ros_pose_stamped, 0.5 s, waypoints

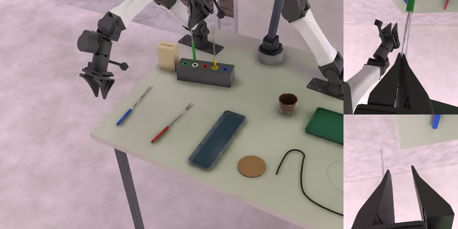R 603 -349 97, 62 11 -77, -15 99 2, 32. L 254 -188 239, 81 -30 -50, 38 92 6, 3. Camera 1424 738 1188, -54 -50 -68, -61 79 -10
right_pose: {position: {x: 0.6034, y: -0.3493, z: 0.0968}, orientation: {x: -0.069, y: 0.939, z: 0.036, w: 0.335}}
right_gripper: {position: 0.0323}
left_pose: {position: {x: 0.2543, y: -0.1881, z: 0.2394}, orientation: {x: 0.181, y: 0.848, z: -0.071, w: 0.493}}
left_gripper: {position: 0.0028}

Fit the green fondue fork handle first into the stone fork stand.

right_pose: {position: {x: 0.6036, y: -0.3495, z: 0.0967}, orientation: {x: -0.070, y: 0.939, z: 0.035, w: 0.335}}
left_pose: {position: {x: 0.2567, y: -0.1846, z: 0.2359}, orientation: {x: 0.183, y: 0.846, z: -0.057, w: 0.497}}
left_gripper: {position: 0.0000}
